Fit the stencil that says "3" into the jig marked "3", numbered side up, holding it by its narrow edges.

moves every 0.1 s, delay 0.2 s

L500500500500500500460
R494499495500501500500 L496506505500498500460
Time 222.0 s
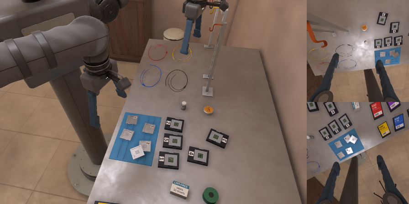C549 R464626351500600500451500413124e395559305 L537614427500600500451500413124e517552508

R485497487500504500500 L491515514500494500460
R477495479500506500500 L486525521500490500500
R472494475500507500500 L484531524500488500460
R470495473500507500500 L483535524501486500462
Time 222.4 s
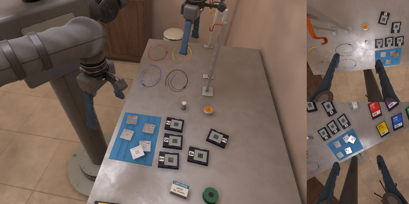C549 R461625349500600500449500414124e393559304 L536617430500600500455500411111e517554510

R467494469500508500500 L482542521501484501500e495539522
R461493465500510501500 L481552517501481500500
R456491460500511501500 L481560506501479500500
R454491458500512501500 L481562490501477500500
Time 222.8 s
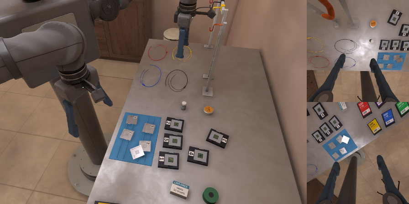C549 R451623340501600500442501419124e380558299 L531629438500600500470500405079e516568519

R455491459500511501500 L483557474500478500500
R458493462500510501500 L485547463500480500500e531598463
R460493465499510501500 L486537457500482500500e528596453
R459492464499510501500 L485531449500484500500
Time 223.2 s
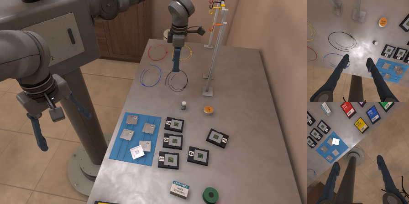C549 R434620325501600501431501428124e356559296 L524651433500600500497500400060e522590516

R457492461499511501500 L482528441501485500500
R458492462500511501500 L479526436501487500500e522548427
R462493466500510501500 L477524434500488499500e520529426
R470494473500507500500 L475522434500491499500e517515428
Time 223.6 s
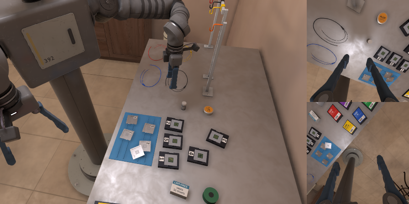C549 R422618315500600500423500436124e343560296 L519660417499600500514500401060e528611501

R478496480500505500500 L474520434500493499500e514508429
R487497488 L472519435499495500500e510502429
R494499494 L471518436499496499500e507497430
L473516443501497494500e504489429
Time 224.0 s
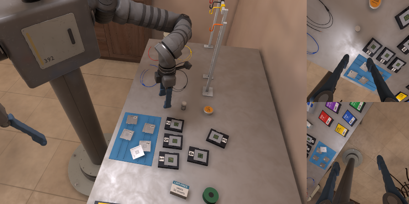C549 R412616306501600501418501442124e330562299 L511667396500600501524501403060e533619477

L476513451503499488500e502481426
L479510458504500482500e497472422
L480508462505500478500e491466418
L481508465506500476500e483462413
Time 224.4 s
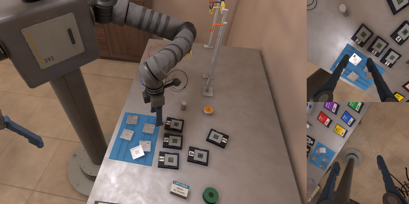C549 R411616305500600500418500443124e329562299 L502673377508600504527501404060e535616452

L481508466507499475500e473460411
L481508467507499475500e462461411
L481508467507499475500e451464413
L480510467507499476500e440469416
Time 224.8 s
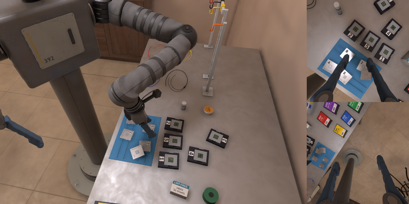C549 R411616305500600500418500443124e329562299 L495676366534593511528501404060e530605424

L480511468507498476500e431475422
L481512471507497478500e429484433
L484512476506497481500e432493447
L488511483504498485500e446500463
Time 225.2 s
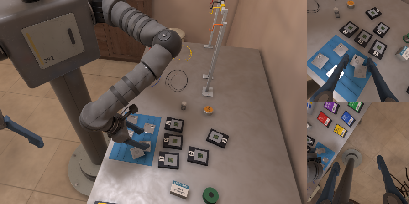C549 R411616305500600500418500443124e329562299 L488679355558579519530501405060e511594396

L492510489503498489500
L495508494
L497505497501500497500
L499503499
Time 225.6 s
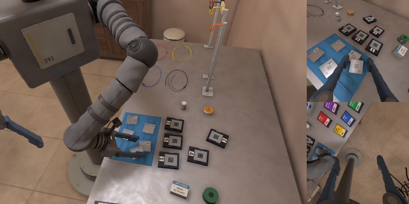C549 R411616305500600500418500443124e329562299 L485683349570567525533500406060e491593381

L499501500500500499500
hold
hold
hold
